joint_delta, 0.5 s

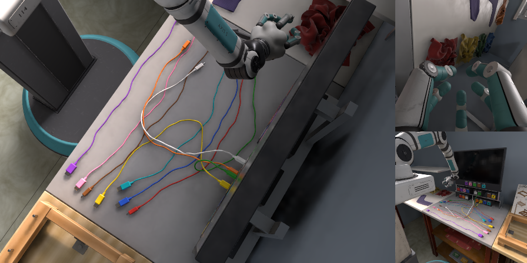R joints -13 67 80 -93 -52 75, 675 340 213, 12 83 -54, 62 36 70, 37, tips 0 -26 147, 25 -8 147, 15 22 147, -15 21 147, -25 -8 147. Torso joints 875. Base. Camera 748 -245 1274, -11 19 -98, 85 53 1

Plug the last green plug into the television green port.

R527583352210451586501t500499500i500500500m500500500r500500500l500500500 B500500500
